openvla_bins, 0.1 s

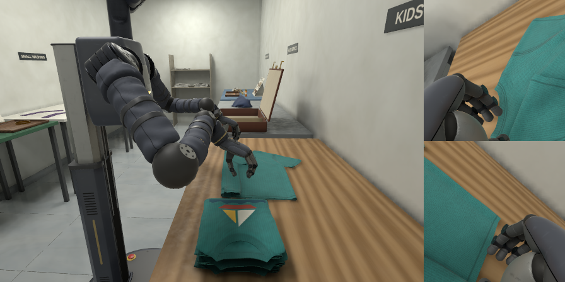R 103 110 840, 11 95 28, 99 -8 -12, 32, tips 15 23 124, 21 70 125, 4 70 125, -13 70 122, -28 73 109. L 102 -5 1221, 13 94 31, -95 20 -23, 25, tips 15 -27 124, 21 -67 125, 4 -67 125, -12 -68 122, -28 -70 109. Base. Camera 443, -2 -96 -29

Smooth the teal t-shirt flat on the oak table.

139 128 126 128 127 130 85 128 128 128 128 128 128 128 128 128 128 128 128 128 128 128 134 128 126 127 117 127 66 128 128 128 128 128 128 128 128 128 128 128 128 128 128 128 128 128 128
